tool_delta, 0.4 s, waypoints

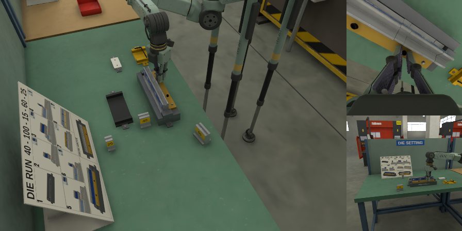R -58 756 887, 0 100 -1, -79 0 62, 8. Base. Camera 824, 0 75 66, 100 0 0

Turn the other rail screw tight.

R500500498500500500514 B500500500
